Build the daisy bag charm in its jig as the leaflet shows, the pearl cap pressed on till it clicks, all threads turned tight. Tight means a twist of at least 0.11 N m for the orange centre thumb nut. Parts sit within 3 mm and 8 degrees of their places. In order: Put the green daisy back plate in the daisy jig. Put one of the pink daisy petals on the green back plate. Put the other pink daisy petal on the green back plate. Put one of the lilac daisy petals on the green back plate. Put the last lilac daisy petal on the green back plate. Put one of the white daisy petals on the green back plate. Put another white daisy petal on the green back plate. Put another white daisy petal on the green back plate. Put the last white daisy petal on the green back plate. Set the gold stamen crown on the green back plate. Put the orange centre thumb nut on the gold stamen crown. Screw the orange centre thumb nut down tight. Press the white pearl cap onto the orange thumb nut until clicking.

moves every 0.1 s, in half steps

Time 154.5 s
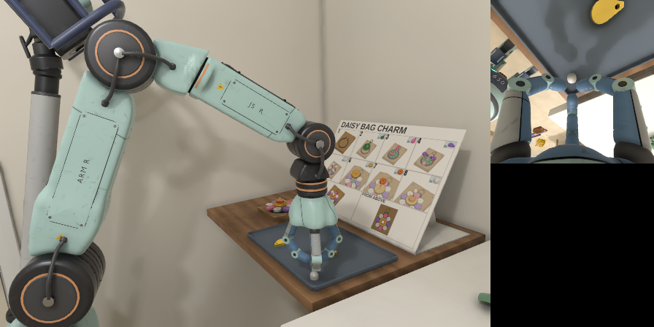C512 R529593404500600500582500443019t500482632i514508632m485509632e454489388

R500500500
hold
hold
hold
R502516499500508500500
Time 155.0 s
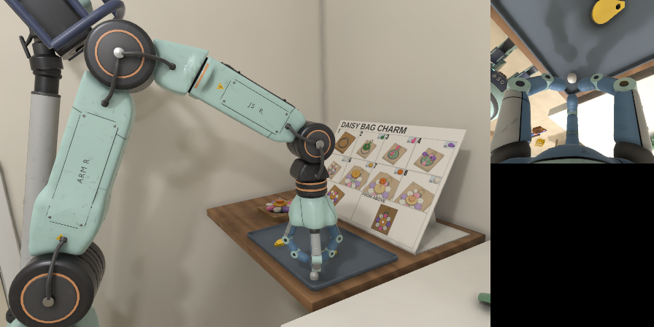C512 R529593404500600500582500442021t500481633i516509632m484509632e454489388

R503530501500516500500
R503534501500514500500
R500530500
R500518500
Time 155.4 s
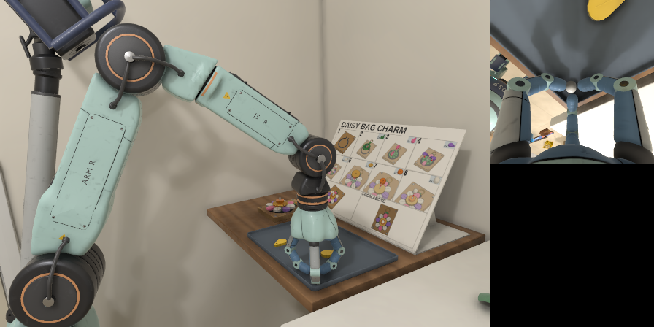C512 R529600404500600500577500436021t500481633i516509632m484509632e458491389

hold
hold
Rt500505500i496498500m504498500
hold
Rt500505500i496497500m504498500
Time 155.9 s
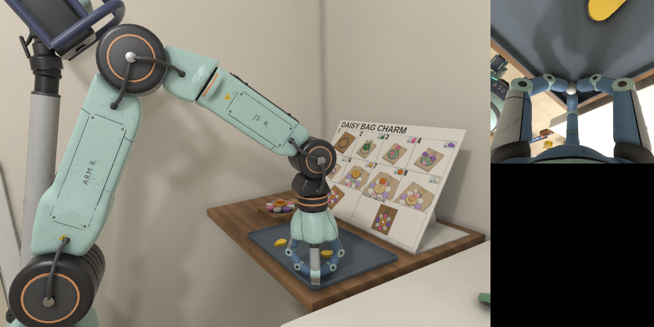C512 R529600405500600500577500436017t500484633i514508632m486509632e458491389

Rt500499500i496497500m499500500
Rt500499500i496497500m499500500
Rt500502499i498499499m502498499
Rt500504498i498499498m505497498
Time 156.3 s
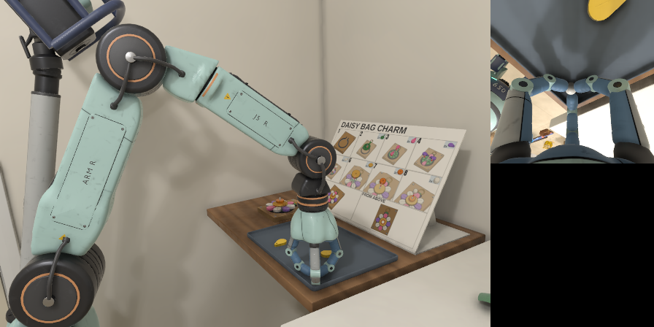C512 R529600405500600500577500436013t500484633i510506633m486508633e458491389

Ri499500498
hold
hold
R500490500m503497498
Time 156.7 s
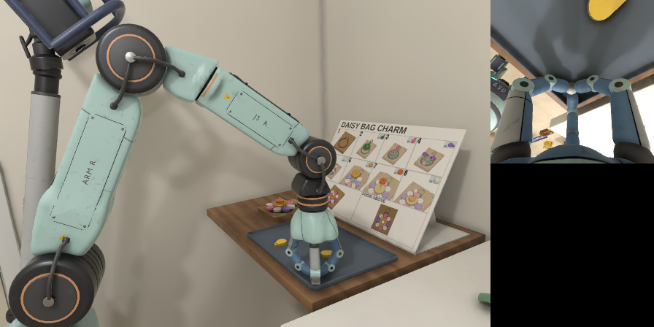C512 R529600405500600500577500436012t500486632i511506632m488508633e458491389

R500478500i498499499
R500460500
R500446506500498500500
R497442533500490500500
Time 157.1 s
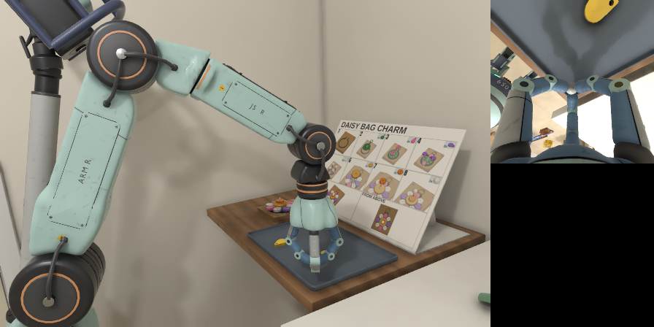C512 R529592405501600500577500437011t500486632i511506632m488508633e454489388

R496450563500480500500
R494468592500472500500
R491488608501466502500
R492498616501464502500
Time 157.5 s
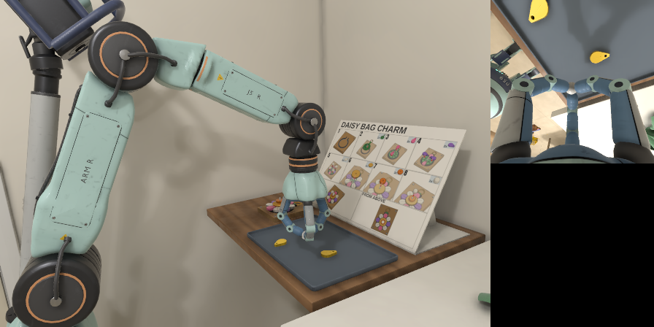C512 R527585423500600500588500453011t500486632i511506632m488508633e454490391

R493500618500464500500i497498498m504497497
R491500619500464500500t500503499
R490500617502462499500m504496497
R490500617503462501500t500503498
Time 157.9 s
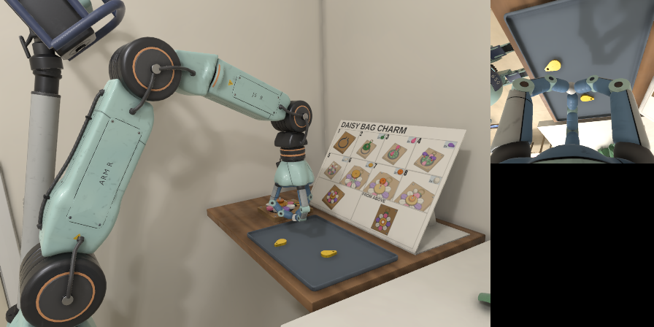C512 R525584445500600499597500475011t500486633i511506632m488508632e459494400

R492500616503464501500
R491500614500464500500
R491500614500464500500
R493500607502466499500
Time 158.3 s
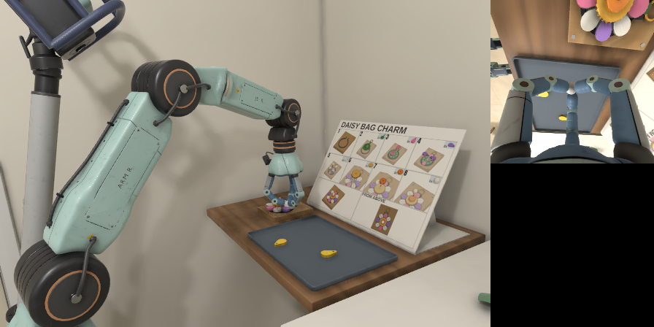C512 R523584473500600499600500506011t500486632i511506632m487507632e465503413

R493500596503470501500
R493500586503474501500
R494502575502476499500
R494504560502482499500
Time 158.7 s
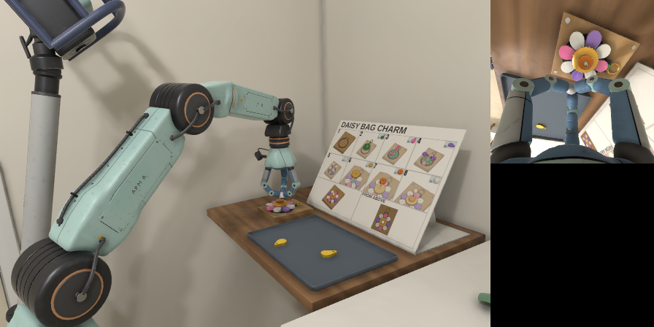C512 R521584492500600500596500527011t500486632i511506632m487507632e468513425

R496506546500486500500
R498510529500490500500
R499510515
R500506506502498499500
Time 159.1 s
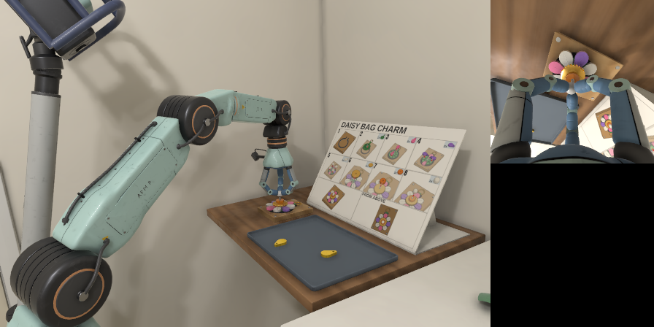C512 R520585499500600500594500534011t500486632i511506632m487507632e469518430

hold
hold
R500500500
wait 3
R500504500
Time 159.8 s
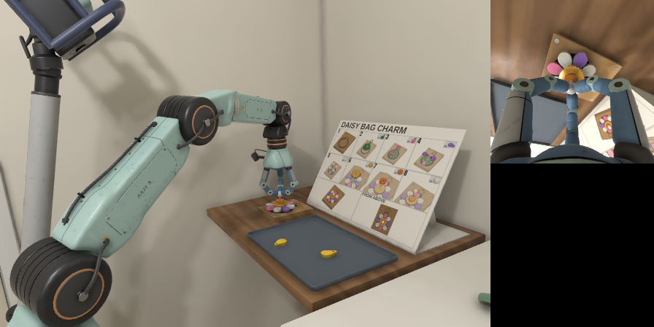C512 R520586500500600500594500535011t500486632i511506632m487507632e469518430

R500508500
R501510502
R501512502
R500512500
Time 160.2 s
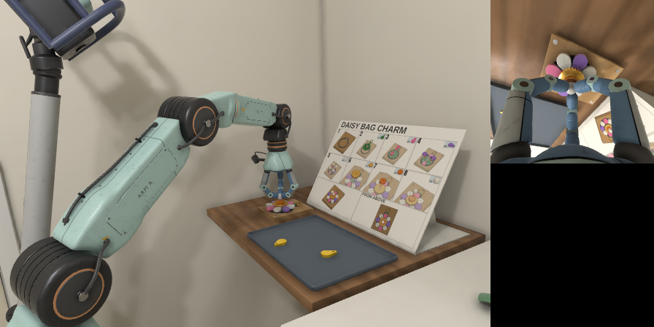C512 R521588500500600500594500534011t500486632i511506632m487507632e470519430

R499512498i498498498m505496496
hold
R500498500
hold
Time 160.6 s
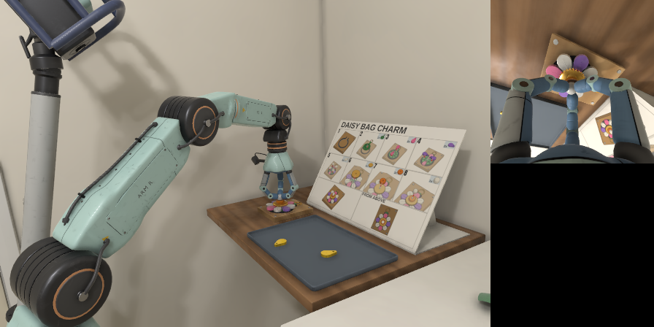C512 R520589500500600500594500534011t500486632i511506632m488507632e470518430

hold
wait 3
Rt500505498i495498497m506495496
R500502500t500510495i488494492m512491491
R500504500t500515490i482490485m519488483
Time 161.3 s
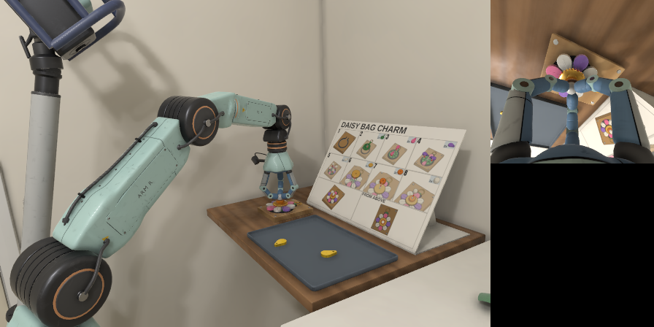C512 R520589500500600500594500534011t500486632i511506632m488507632e470518430

R500508500498500501500t500516489i481489483m520487481
R500512500
R501514502
R500518500
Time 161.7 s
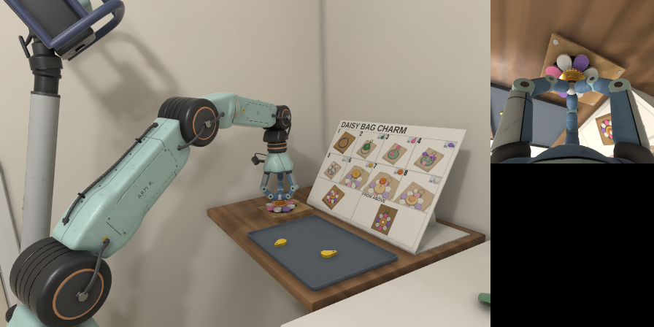C512 R520589500500600500594500534011t500486632i511506632m487507632e470519431

R500522500m521488482
R500524500
R500526500
hold
R500526500
hold
Rt500516489i480489483m521488484
hold
R500520500
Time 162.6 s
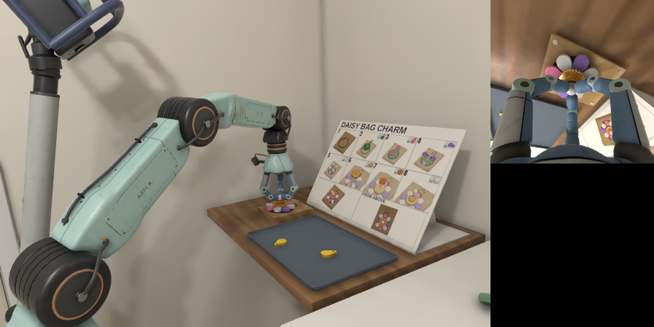C512 R520589500501600500594499534011t500486632i511506631m487507631e470519430

R500512500
R500508500
R500502500t500512491i485491487m516491488
Rt500504497i494497496m506497496
Rt500499500i501500500m499500500
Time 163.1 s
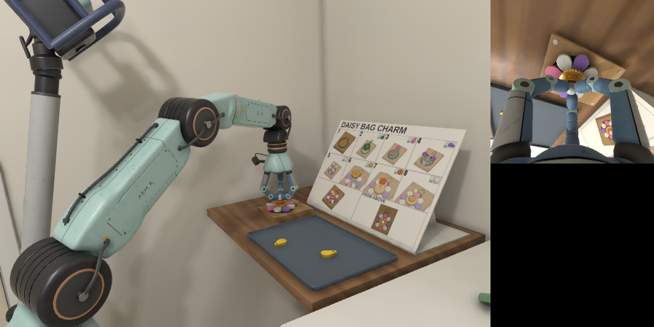C512 R520589500500600500594500534011t500486632i511506632m487507632e470519431

Rt500496500i503502500m497501500
Rt500494500i505503500m496502500
Rt500489501i510506500m491505500
Rt500492501i508504501m494504501
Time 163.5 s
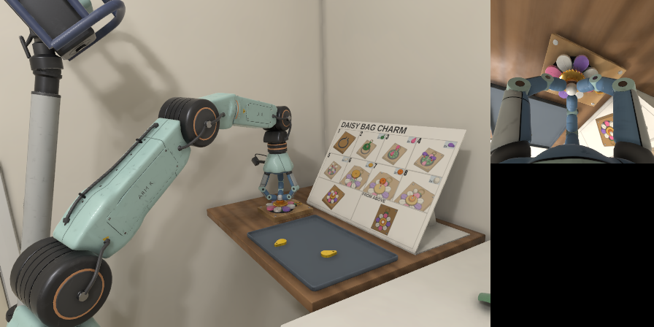C512 R520590500500600500594500534022t500480633i515509632m483509632e470519431

Rt500496500
hold
hold
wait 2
R503486501
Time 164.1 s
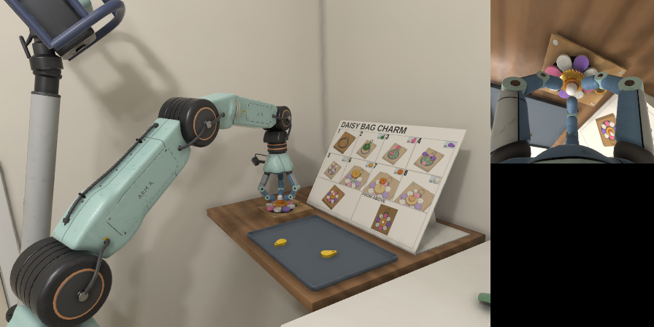C512 R520589500500600500594500534032t500476633i521512633m479512632e470519431

R505470502
R508456499502500499500
R511450494505502496500
R517446487508504493500
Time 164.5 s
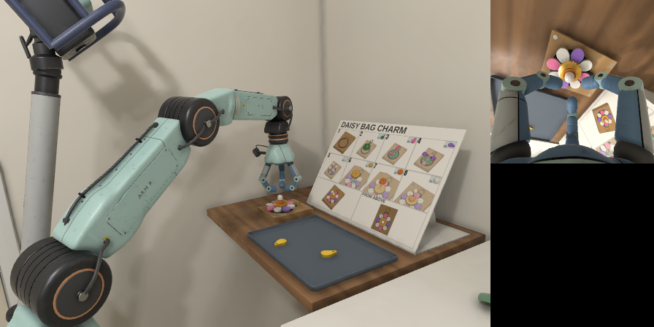C512 R522581500501600501594498534032t500476633i521512633m479512632e470518430

R524442478512506491500
R530442465517508489500
R534446453520510486500
R531450435523514481500
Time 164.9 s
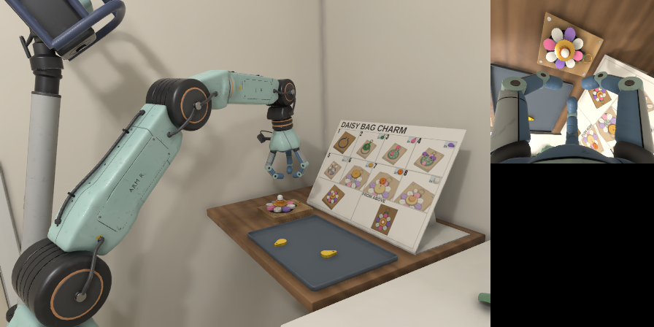C512 R529569493510599513595487528032t500476633i521512633m479512632e467507419

R526460422526516478500
R516468405530518472500
R504478390531520469500
R486490382529520470500
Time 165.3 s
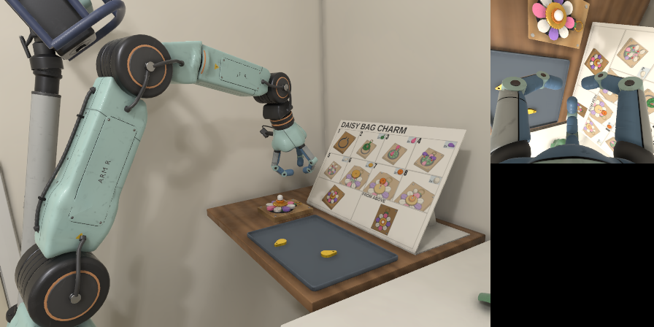C512 R533562473531590531593464509032t500476633i521512633m479512632e452490396

R473504382526520471500
R464512392520518473500
R461514408515514477500
R474510448508508488500
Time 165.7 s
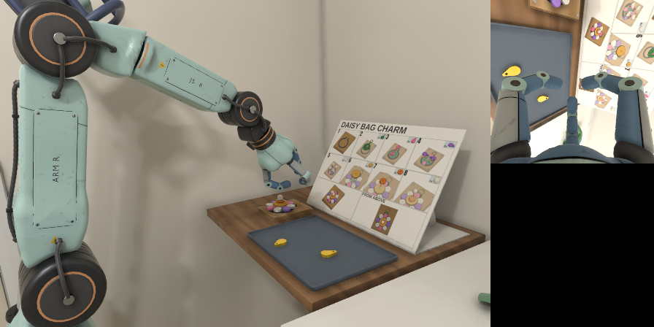C512 R527563450553575540584447490032t500476633i521512633m479512632e430482378

R491506482
hold
hold
hold
